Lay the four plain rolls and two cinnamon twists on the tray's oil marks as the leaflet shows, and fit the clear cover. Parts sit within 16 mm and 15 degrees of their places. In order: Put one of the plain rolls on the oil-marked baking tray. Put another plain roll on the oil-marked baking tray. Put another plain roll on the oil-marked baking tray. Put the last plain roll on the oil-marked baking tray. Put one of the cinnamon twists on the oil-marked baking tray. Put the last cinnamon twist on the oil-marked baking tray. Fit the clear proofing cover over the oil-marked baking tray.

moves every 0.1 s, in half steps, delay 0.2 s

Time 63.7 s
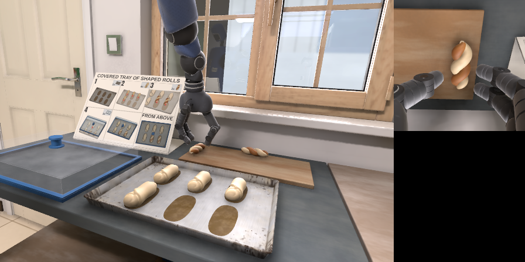C514 R504557444507598517409499543047t500465677i515534678m485534678e471404340

R498522498489500509500t500505499i500497500m500497500
R500518498496500504500t500504500i500496500m500496500e495530530
R500506498498500502500t500505500i500495500m500495500
Rt500504500i500495500m500495500
Rt500505500i500495500m500495500
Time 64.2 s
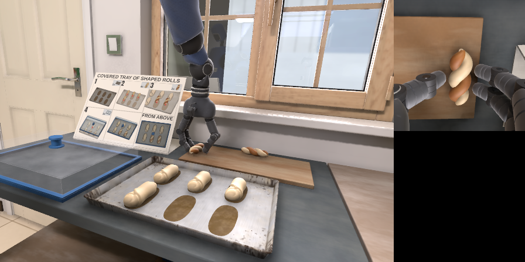C514 R504562444501600509410497543038t500469677i515530678m485530678e469409348

R498498496t500505500i500495500m500495500
Rt500505500i500495500m500495500
Rt500501500i500499500m500499500
Rt500504498i500497499m500498499
Rt500507497i500495498m500496498
Rt500508497m500495498
Ri500494499m500494499
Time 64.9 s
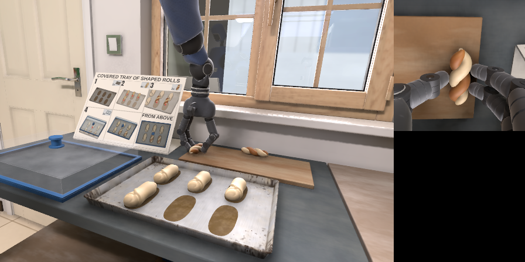C514 R503562444501600509410497543028t500474676i515525678m485525678e469409348

hold
Ri500495499m500495499
Ri500495498
hold
hold
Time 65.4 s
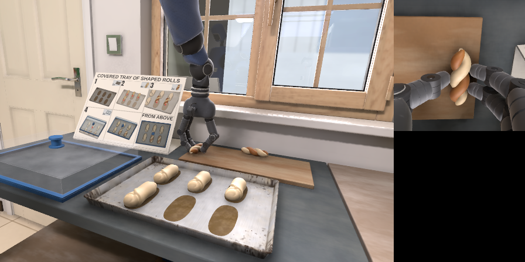C514 R503562444501600509410497543026t500475676i515524678m485524678e469409348

hold
R498494498
hold
hold
R498490496
R498466496
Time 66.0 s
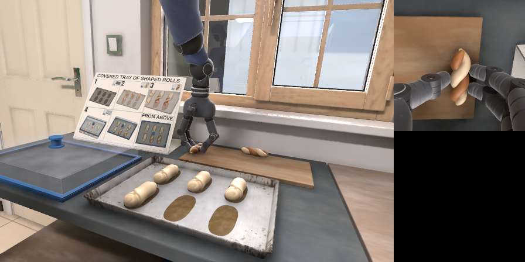C514 R503562444501600509410497543025t500476676i515523677m485523678e469409348

R499438490500494498500
R501424470503468492500
R503426446505440488500e475428468
R507446426503424484500
R509466419502420482500
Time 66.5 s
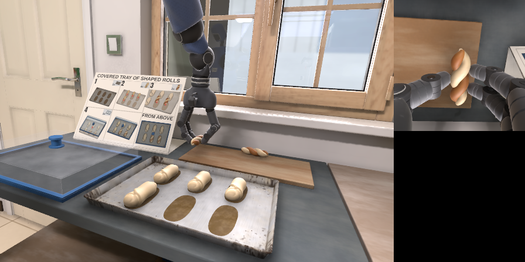C514 R504550440503599511404500528025t500476676i515523677m485523678e466396340

R510484413500418482500
R512492411500416482500e469454483
R510496409498418480500e467458493
R510496409498418480500e466464497
R510496411496418480500
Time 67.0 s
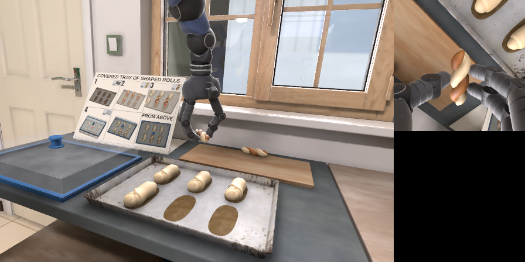C514 R507544418509598517413516454025t500476676i515523677m485523678e456378333

R510498409496418478500i500496499m500495498
R510498411494420477500
R510498409494418475500e475484512
R512496411492418475500e476490516
R510496409490418473500e483494512
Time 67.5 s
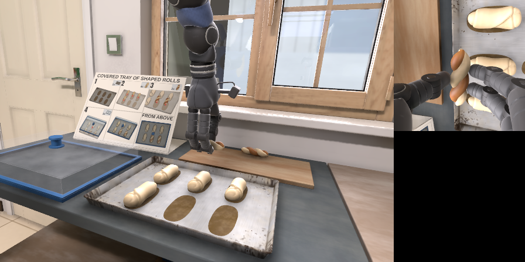C514 R510544395515596522473525407025t500476676i515523677m485523677e446369332

R510500409490420473500e489500511
R510500409490420473500e495504514
R510504413488422473500e503510512
R510508415489424471500e511516511
R509516419489428471500e521526514
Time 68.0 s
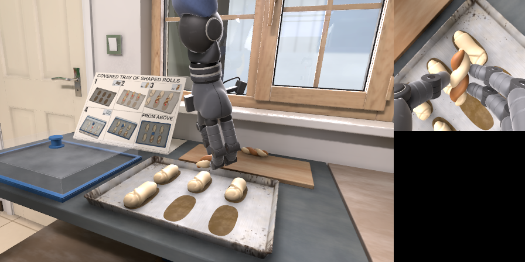C514 R513544371521594527549514414025t500476676i515523677m485523677e441366334

R509522426488434473500e531532513
R507532442490448479500e537538511
R505534464493466487500e539540510
R500524482497484494500
hold
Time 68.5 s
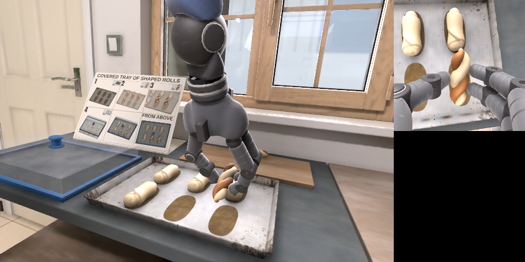C514 R516551353525592531589490455024t500476676i515523677m485523677e447373337

R496496498500500498500
hold
hold
hold
hold
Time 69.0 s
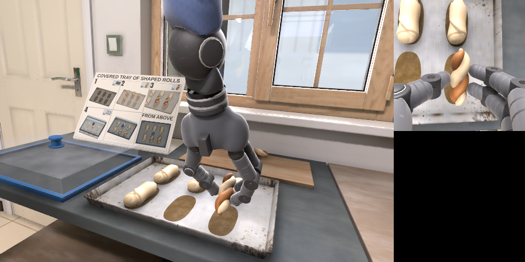C514 R516553352526592531591488459024t500476676i515523677m485523677e448374337

R500498498
hold
R498498498
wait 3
R500510500485498511500
R504526504470498521500
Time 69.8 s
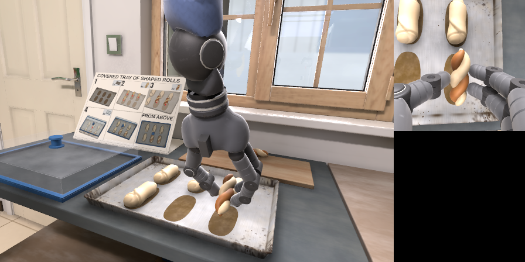C514 R516553352526592531590488459024t500476676i515523677m485523677e448374337

R505532509463500527500
R503530506463502527500
R504526502470500521500
R502522500481500514500t500505499i500497499m500497499
R500514498491500507500t500502500i500499500m500499500
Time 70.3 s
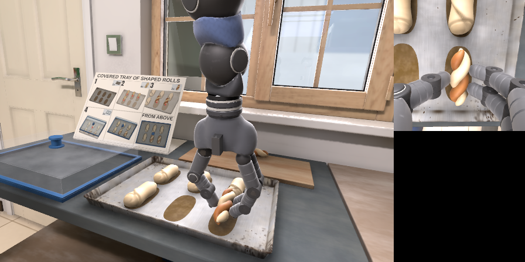C514 R517561353507600505592496461024t500476676i515523677m485523677e448383348

R498504498t500499500i500501500m500501500
Rt500498500i500502500m500502500
R498500498t500496500i500503500m500503500
Rt500496500i500504500m500504500
Rt500488500i500511500m500511500
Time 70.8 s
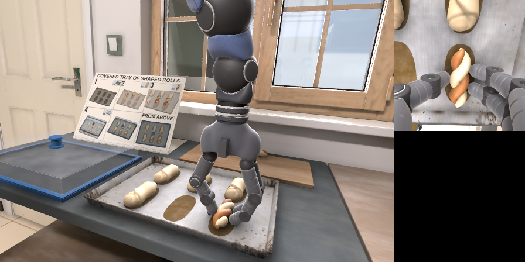C514 R517564353502600499592498462028t500474676i515525677m485525677e449385350

R498494498t500487501m500510501
R498470498t500487501e492496503
R500442500t500495501i500503501
R507418517504498496500t500501500
R515412537507498495500t500503500i500499501m500499500
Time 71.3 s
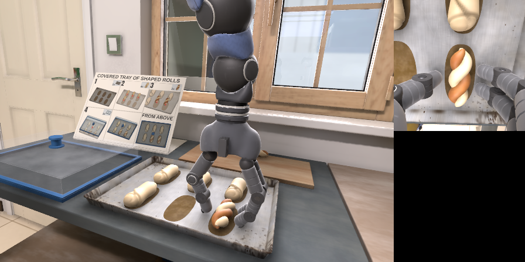C514 R517559353502600499592498462054t500459677i515536678m485536678e446382349

R526430563511498493500i500498500m500498500
R535456584512496495500t500505499i500495499m500495499
R542480592512496495500t500502500i500498500m500499500e522518502
R543490596515496493500i500500499e527528509
R539494598515496493500i500501500e529532509
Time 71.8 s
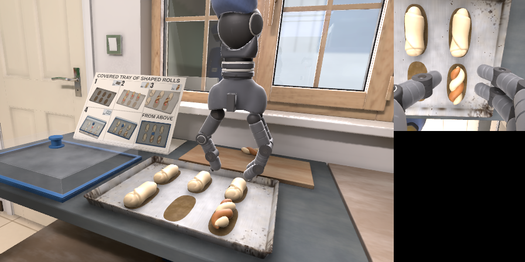C514 R523544369507600507593496464047t500464676i515534678m485533678e442375346

R539494596515498493500i500501500e531536509
R539496596515498493500m500501500
R541498598515496493500
R541498596513496491500
R541496598515496491500
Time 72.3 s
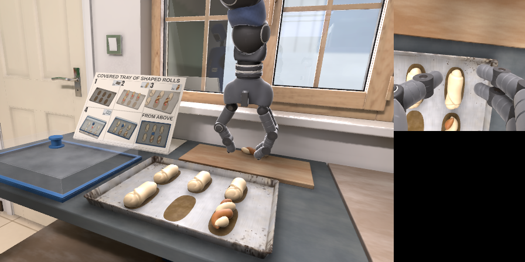C514 R535543396511598519594496466048t500464677i515534678m485534678e448383348

R539496598515496491500
R539498596515498493500
R540498594513498493500
R540500592513498491500
R536504588513498491500
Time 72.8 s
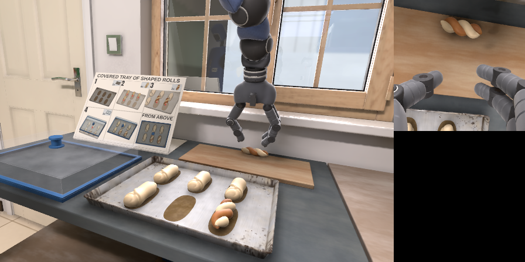C514 R547544423516594529595494469048t500464677i515534678m485535678e455394352

R531506575513498493500
R525512555509498495500
R517518538506498497500
R508514519
R502504504
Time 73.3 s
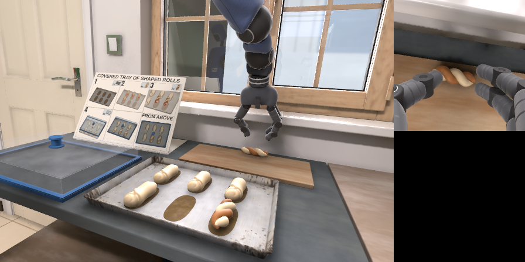C514 R555546444520591537595492470048t500464677i515534678m485535678e461406356

R496494498502500498500
R496494498
R498498498
R501516506
R507534517
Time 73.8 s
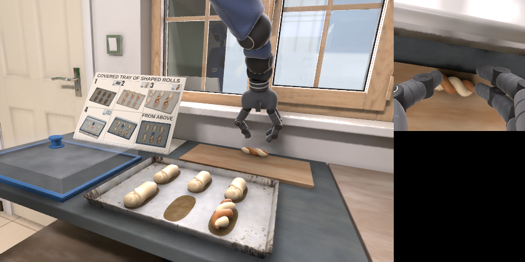C514 R556548445521590538595491470048t500464677i515534678m485535678e461407356

R508544521
R506542521
R505532514
R503522510
R494510495
